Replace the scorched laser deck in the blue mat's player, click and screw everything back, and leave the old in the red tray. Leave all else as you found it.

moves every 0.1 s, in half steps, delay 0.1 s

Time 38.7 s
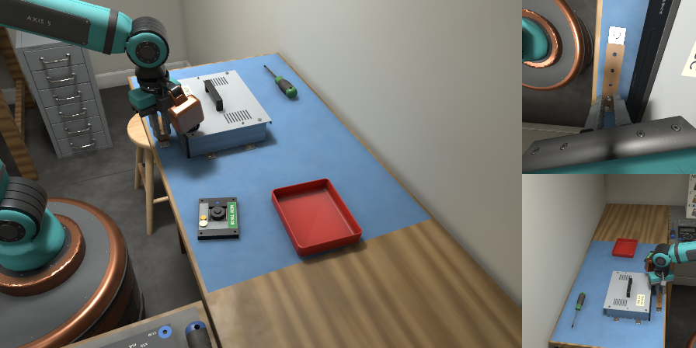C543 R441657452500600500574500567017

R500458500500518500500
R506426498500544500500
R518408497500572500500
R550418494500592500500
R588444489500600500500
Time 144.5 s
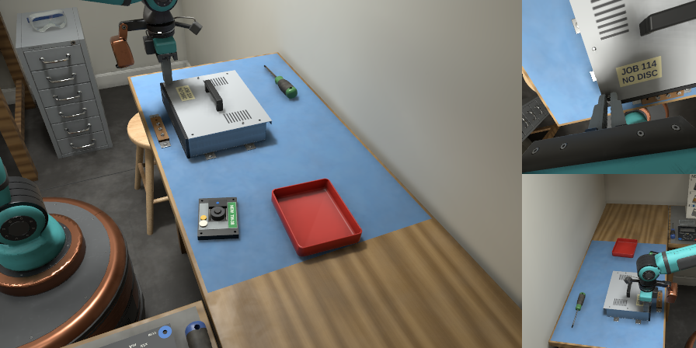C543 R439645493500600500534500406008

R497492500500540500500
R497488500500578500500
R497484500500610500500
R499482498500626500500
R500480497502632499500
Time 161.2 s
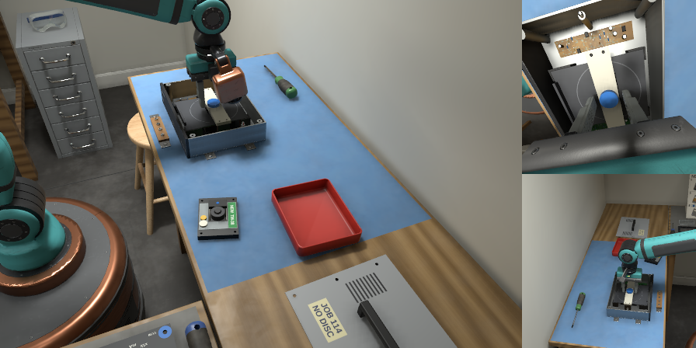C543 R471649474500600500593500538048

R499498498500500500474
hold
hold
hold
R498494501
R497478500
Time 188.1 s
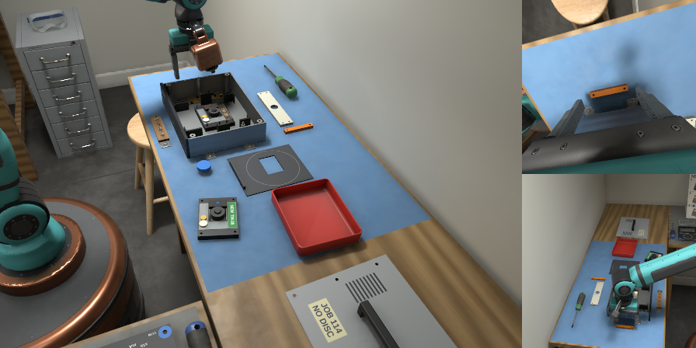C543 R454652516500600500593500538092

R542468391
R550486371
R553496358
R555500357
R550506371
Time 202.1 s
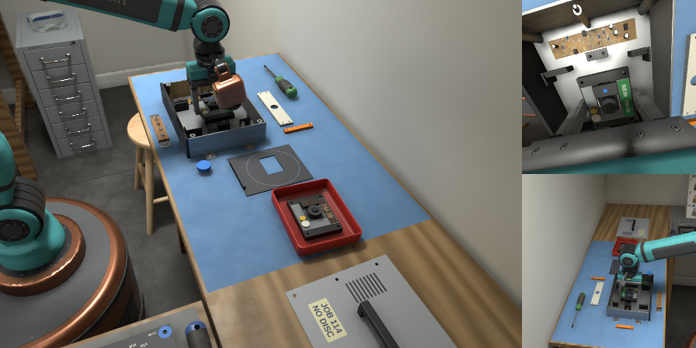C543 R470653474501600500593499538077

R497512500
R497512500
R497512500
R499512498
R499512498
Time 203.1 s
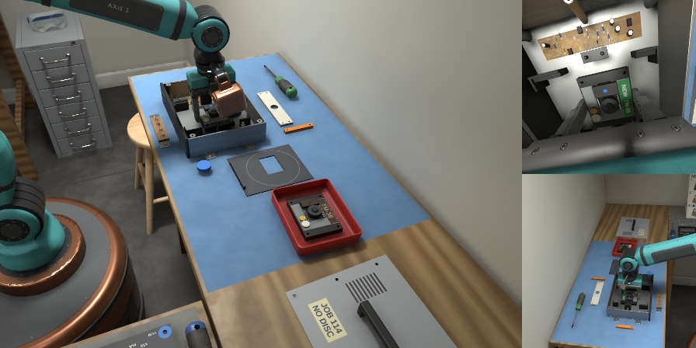C543 R470659474501600500593499538077

hold
hold
hold
R499490498
R499470498
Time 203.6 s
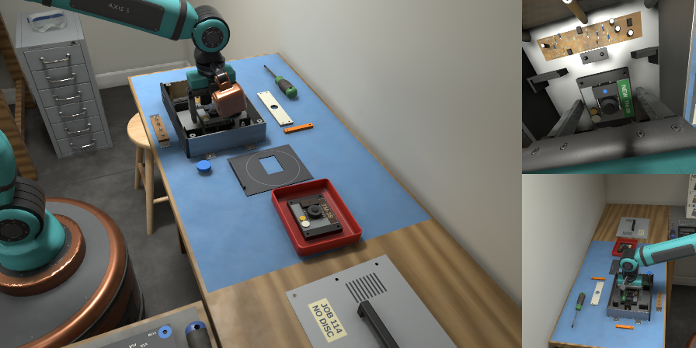C543 R470659474501600500593499538094

R498444501
R495418506
R488410524498500501500
R476426556
R462452591
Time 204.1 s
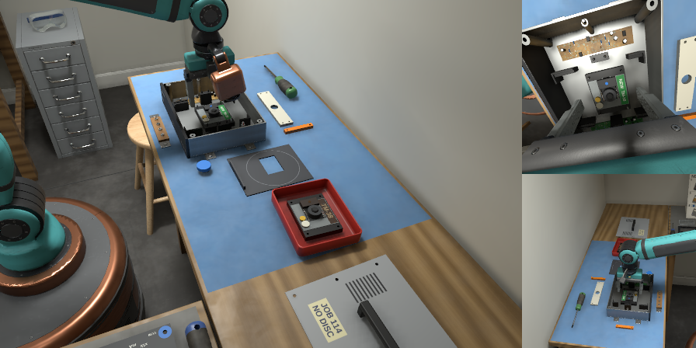C543 R469646476501600500593499538094

R451478621
R445490636
R442496642
R443504637
R452518615
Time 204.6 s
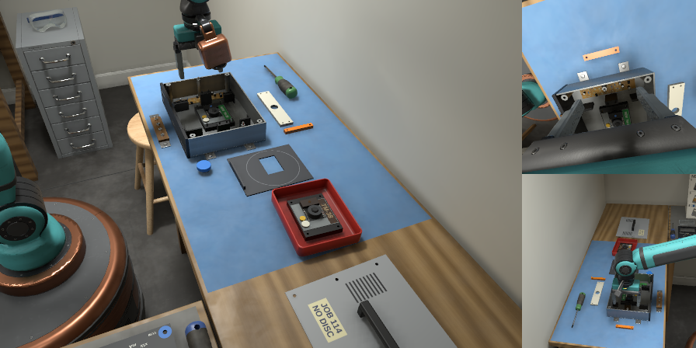C543 R460642502501600499593500538094

R465534584
R479548547
R490552520
R496536505503500500500
R498516501
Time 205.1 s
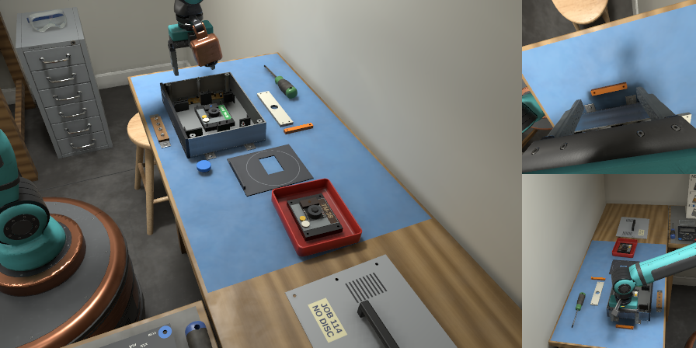C543 R454650516500600499593500538094

hold
hold
R499512498500500500497
R500526500
R500536500
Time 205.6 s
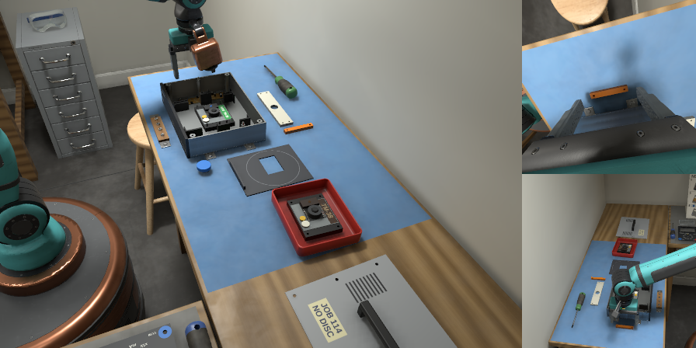C543 R454652516500600500593500538091

R500538500
R499532498
R497526500
hold
hold
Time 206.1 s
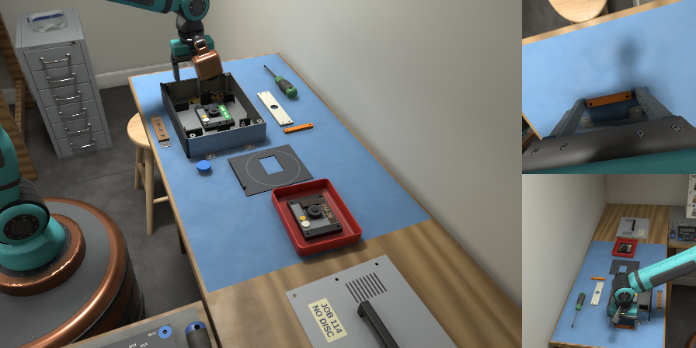C543 R454660516500600500593500538091

R499500498
hold
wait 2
R499498498500500500476
hold
hold
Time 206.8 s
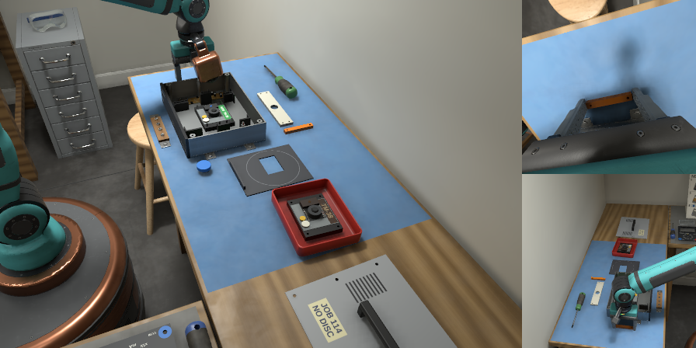C543 R454660516500600500593500538077

hold
R499494498
R499478498
R499456498
R500426497
R503408490
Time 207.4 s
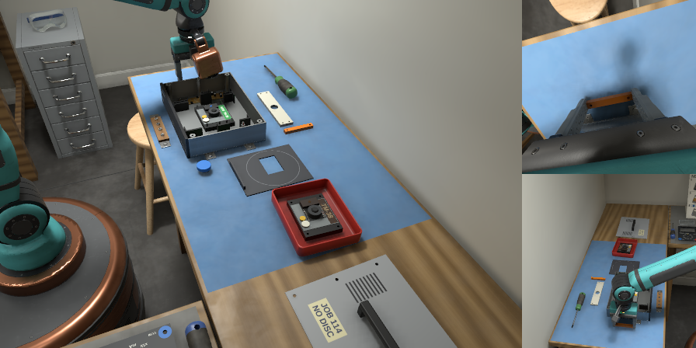C543 R454658516500600500593500538077

R511412467
R522434438
R536462406
R544482382
R547494373
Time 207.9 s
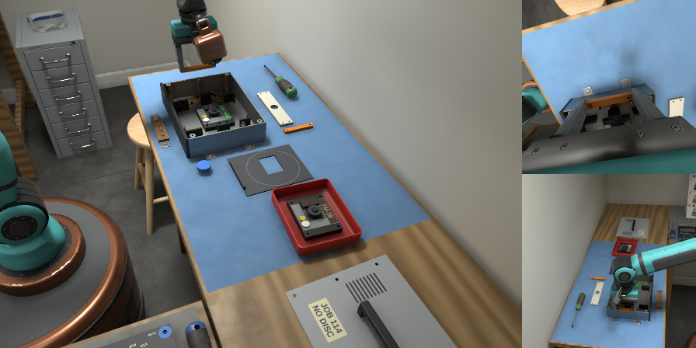C543 R458642505500600500593500538077

R543504378
R534526404
R524546434
R512558465
R504554485
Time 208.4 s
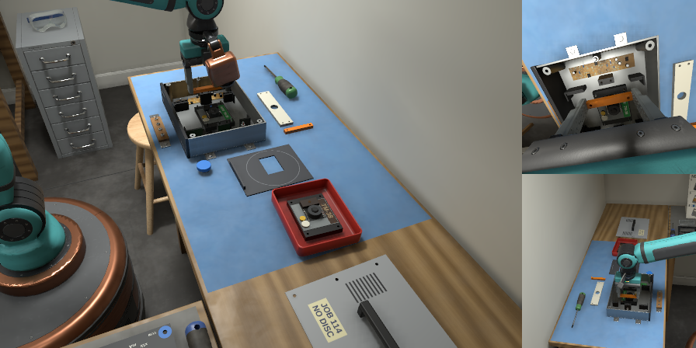C543 R466646485500600500593500538077

R499536496
hold
hold
hold
hold
R498498501
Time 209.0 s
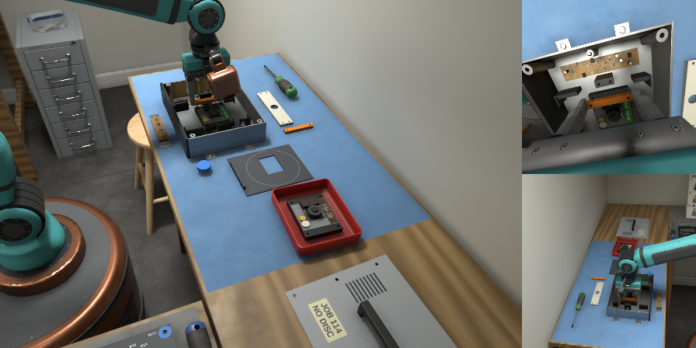C543 R467653484500600500593500538077

R498500501
R497504502
R497508502
R498510501
R500512500
R499510498
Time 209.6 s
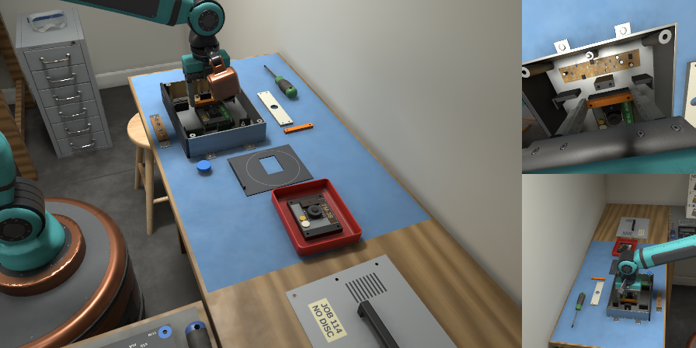C543 R466654484500600500593500538077

hold
hold
hold
R497504500
R497510500
R497514500
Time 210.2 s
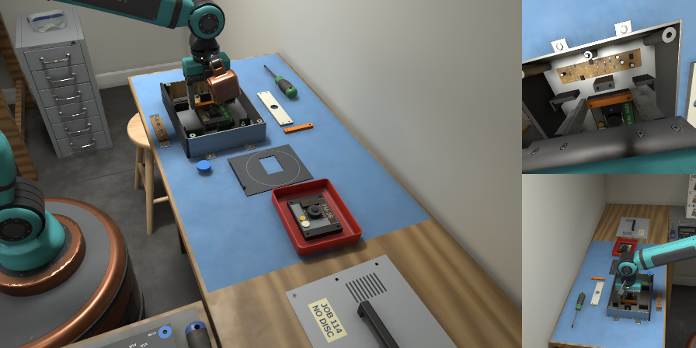C543 R466656484500600500593500538077

R497520500
R497524500
R499526498
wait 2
R499518498
R499510498
R499502498
R499496498
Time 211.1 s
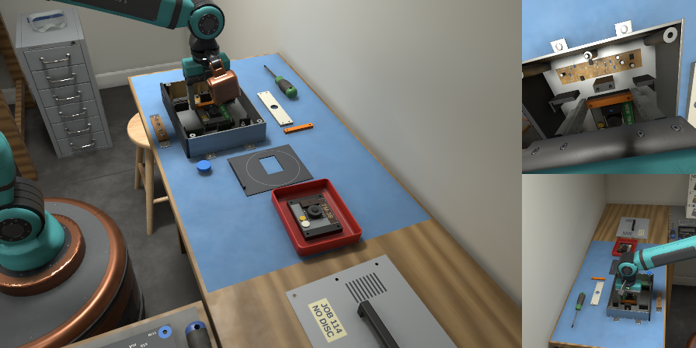C543 R466656484500600500593500538077

hold
hold
hold
R499496498500500500515
hold
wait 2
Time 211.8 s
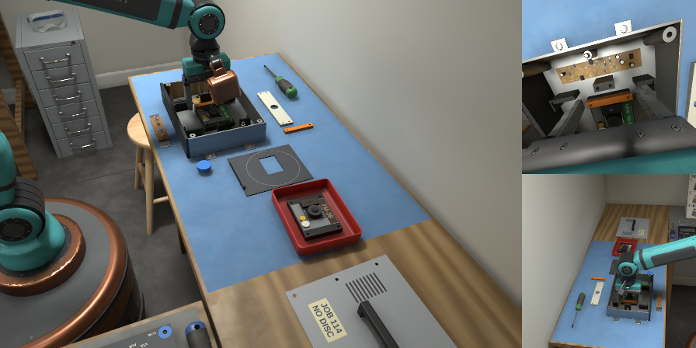C543 R467656484500600500593500538092

R498484501
R498464501
R506438498
R519422492
R550428481
R587450470
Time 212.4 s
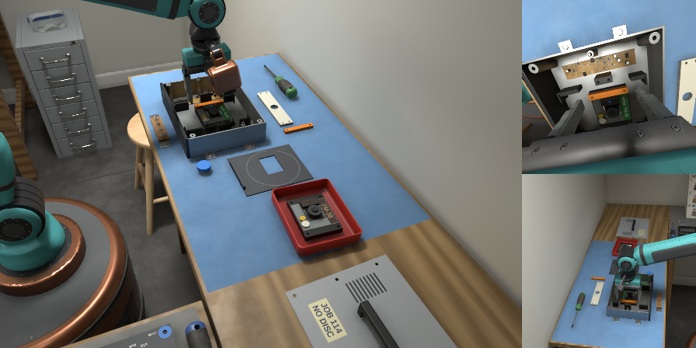C543 R468648484500600500593500538092

R620476458
R637492451
R644498446
R644498446
R645498448
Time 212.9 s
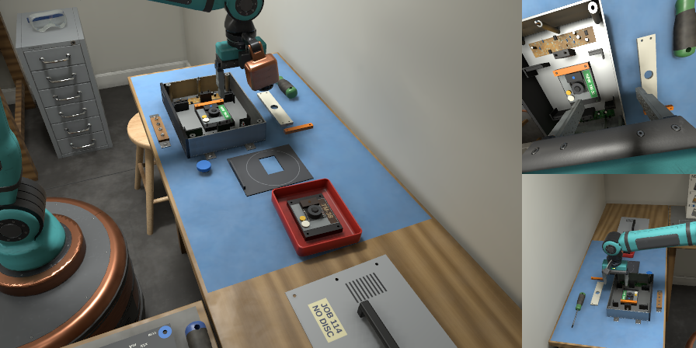C543 R491642476500600500593500538092

R643498449
R629508454
R605522461
R570538474
R537550486
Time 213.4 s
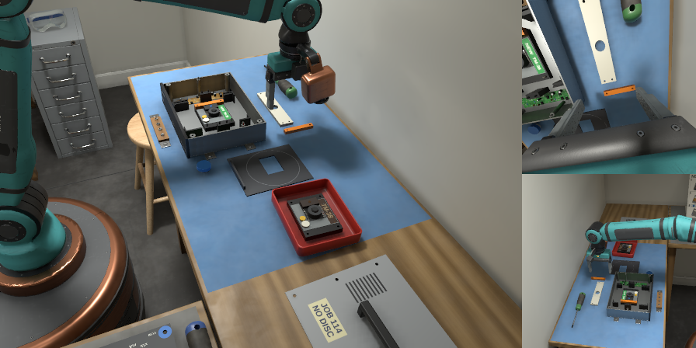C543 R518643466499600500593500538092

R512546496
R500528500
hold
hold
hold
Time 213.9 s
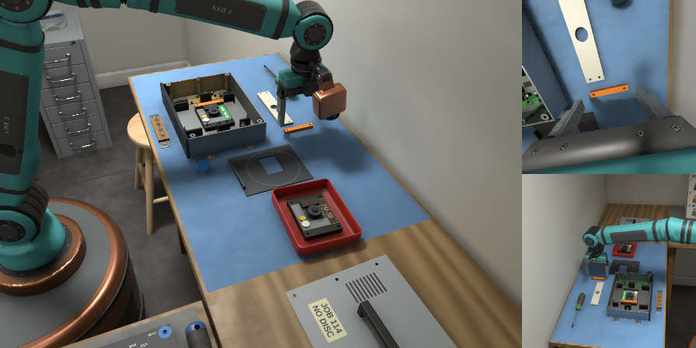C543 R525651464500600500593500538092

hold
hold
R497496502
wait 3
R497510502
R497524502
R497534502
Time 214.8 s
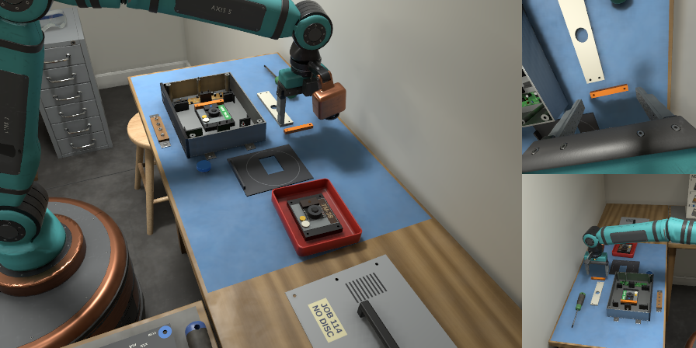C543 R525652464500600500593500538092

R498536501
R497532500
R497526500
hold
hold
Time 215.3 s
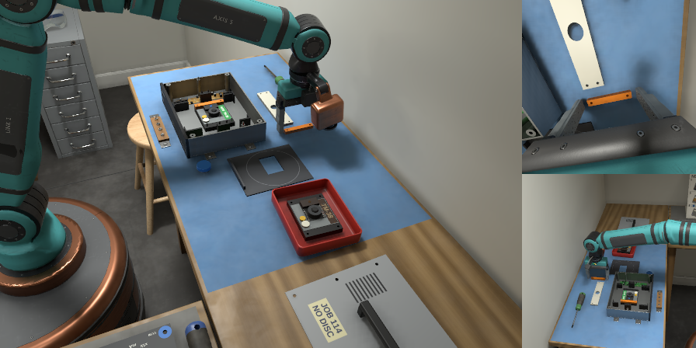C543 R525659464500600500593500538092

hold
R498498501
hold
hold
R497498500500500500475
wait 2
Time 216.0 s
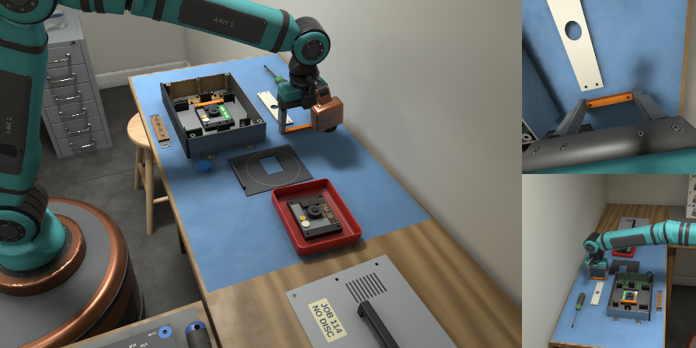C543 R525660464500600500593500538077

hold
R498486501
R498468501
R496438501
R491410501
R471404501
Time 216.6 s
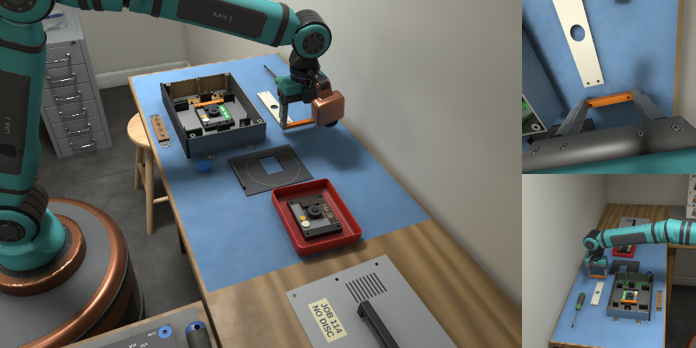C543 R525654464500600500593500538077

R441422500
R407450500
R377474500
R360488500
R352496500
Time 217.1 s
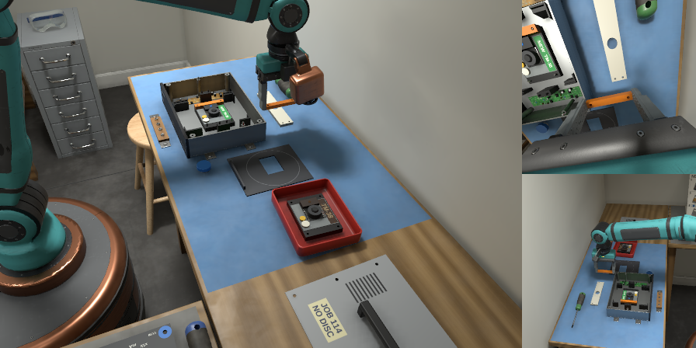C543 R509642464500600500593500538077

R352498500
R355500501
R374512499
R404534500
R441552500
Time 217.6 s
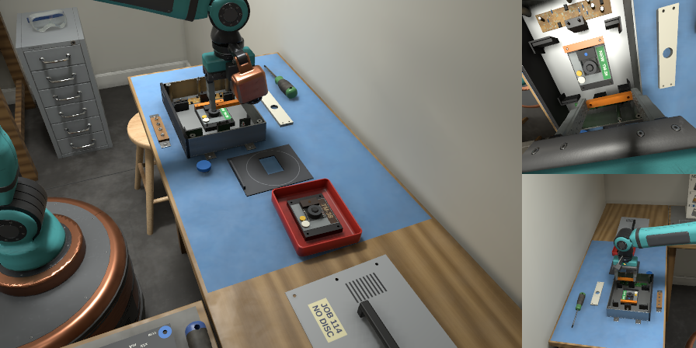C543 R480643464501600500593499537077

R473558500
R490544500
R497526500
hold
R497500500
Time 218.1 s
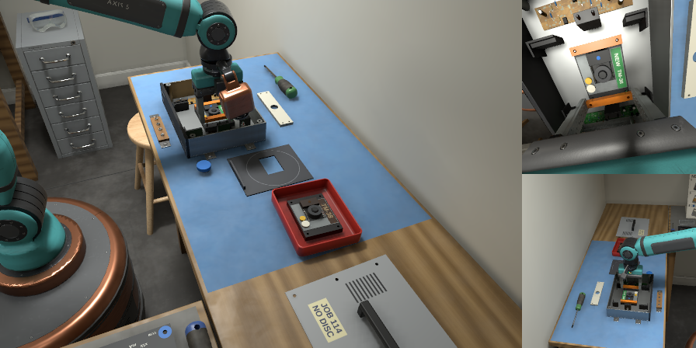C543 R475653464500600500593500538077

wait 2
R498498501
R498500501
R497502502
R498508501
R497510500
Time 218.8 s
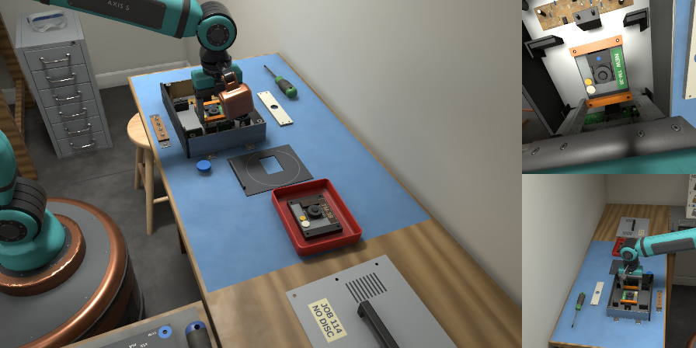C543 R474653464500600500593500538077

R497512500
R497508500
hold
hold
hold
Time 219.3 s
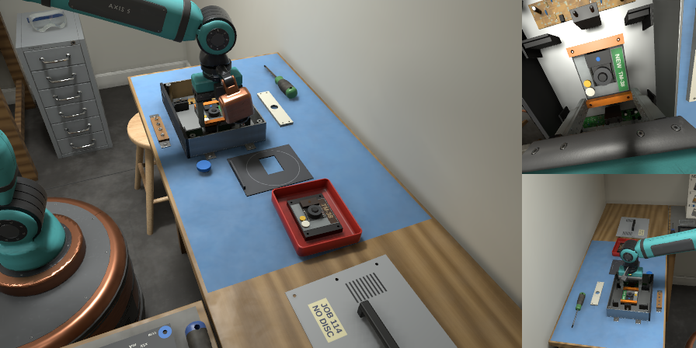C543 R474655464500600500593500538077

R498504501
R498510501
R498516501
R497520500
R497524500
R497526500
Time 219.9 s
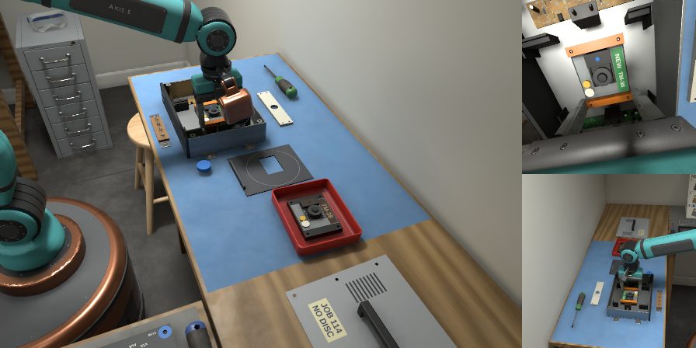C543 R475656464500600500593500538077

hold
hold
R497518500
R497508500
R497502500
R497496500
R497494500
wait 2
R497494500500500500515
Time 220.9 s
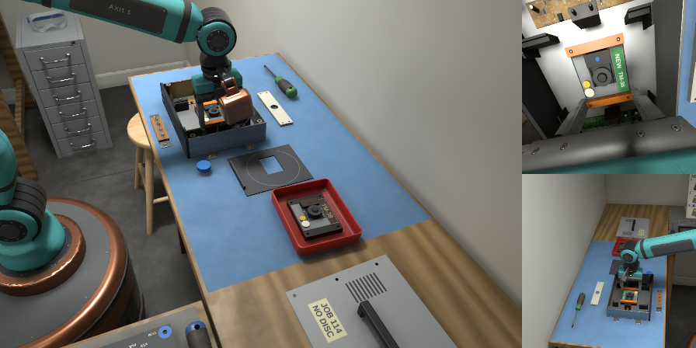C543 R475656464500600500593500538077

hold
hold
R498498501
R498494501
R498474501
R500450497
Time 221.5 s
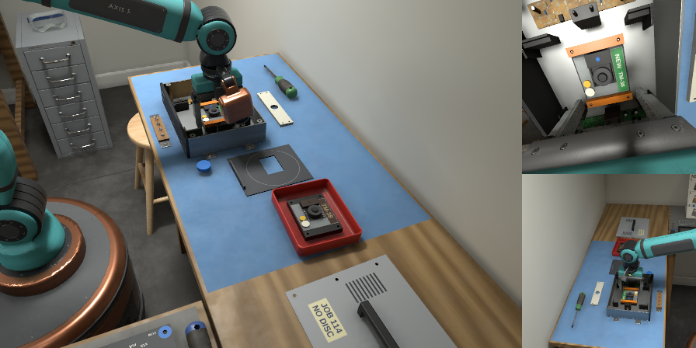C543 R474655464500600500593500538092

R512428489
R531422475
R565438453
R596466431
R619488415
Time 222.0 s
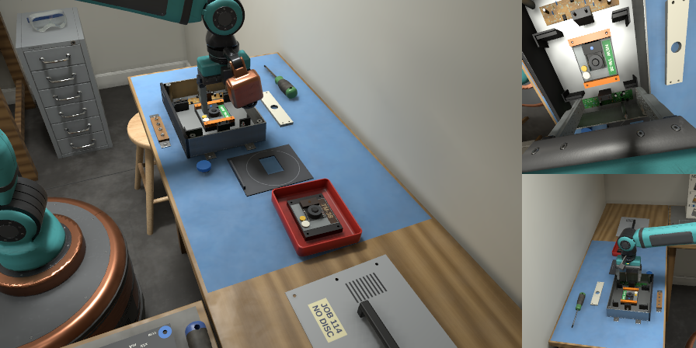C543 R479643461500600500593500538092

R628496408
R629498405
R624500409
R606514421
R581530442
